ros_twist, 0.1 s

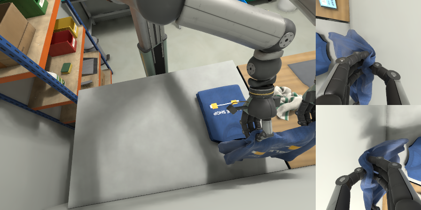R 753 -216 1195, 57 -34 -74, -64 39 -67, 5, tips 0 -8 143, 23 8 145, 0 15 147, -23 9 145. L 859 -55 1198, 57 -35 -74, 63 -38 67, 5, tips 0 6 143, 23 -7 145, 0 -16 147, -23 -10 145. Base. Camera 653 -501 1709, -38 21 -90, 65 75 -10

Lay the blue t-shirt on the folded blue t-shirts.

right_twist: {linear: {x: -0.028, y: 0.017, z: -0.066}, angular: {x: 0.00, y: 0.00, z: 0.00}}
right_gripper: {position: 0.000}
right_thumb: {thumb_x: 0.000, thumb_y: 0.000, thumb_z: 0.000}
right_index: {index_x: 0.000, index_y: 0.000, index_z: 0.000}
right_middle: {middle_x: 0.000, middle_y: 0.000, middle_z: 0.000}
right_ring: {ring_x: 0.000, ring_y: 0.000, ring_z: 0.000}
left_twist: {linear: {x: -0.032, y: 0.026, z: -0.062}, angular: {x: 0.00, y: 0.00, z: 0.00}}
left_gripper: {position: 0.000}
left_thumb: {thumb_x: 0.000, thumb_y: 0.000, thumb_z: 0.000}
left_index: {index_x: 0.000, index_y: 0.000, index_z: 0.000}
left_middle: {middle_x: 0.000, middle_y: 0.000, middle_z: 0.000}
left_ring: {ring_x: 0.000, ring_y: 0.000, ring_z: 0.000}
cmd_vel: {linear: {x: 0.000, y: 0.000}, angular: {z: 0.00}}
